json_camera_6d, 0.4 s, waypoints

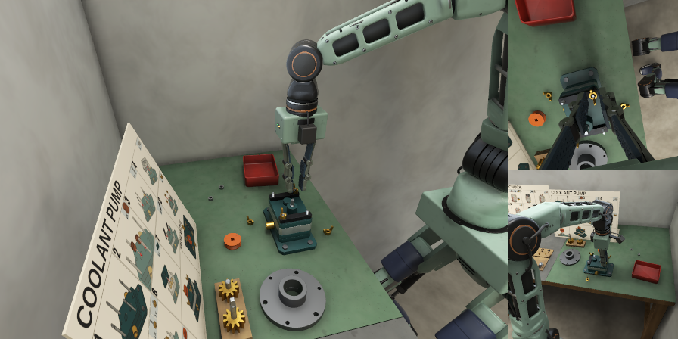R 100 30 716, 2 84 54, 97 -13 18, 21. Base. Camera 522, -2 -84 -54
{"arm": {"position": [0.100, 0.030, 0.716], "rotation": [-0.224, -0.522, 0.823, 0.975, -0.134, 0.180], "gripper": 0.021}, "base": [0.000, 0.000, 0.000]}

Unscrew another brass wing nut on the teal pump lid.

{"arm": {"position": [0.100, 0.030, 0.716], "rotation": [-0.224, -0.526, 0.820, 0.975, -0.133, 0.180], "gripper": 0.001}, "base": [0.000, 0.000, 0.000]}
